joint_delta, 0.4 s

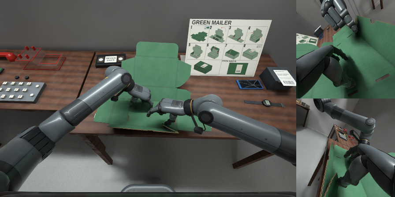R joints 15 61 -47 126 79 -29 -25, 420 -44 76, 2 40 -92, 37 85 38, 47, tips 16 3 123, 28 90 125, 6 44 75, -13 40 67. L joints 32 28 -41 91 71 -71 -52, 521 28 19, 1 -1 -100, 6 100 -1, 46, tips 19 -3 124, 27 -86 125, 6 -44 73, -13 -41 65. Torso joints 673. Base. Head 0 54. Camera 119 0 638, 58 0 -81, 0 -100 0

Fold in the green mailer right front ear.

R418535669447840448088499t501499500i500500500m500500500r500500500 L498496498482502509484501t497500500i500498500m500500500r500500499 T499 E499500
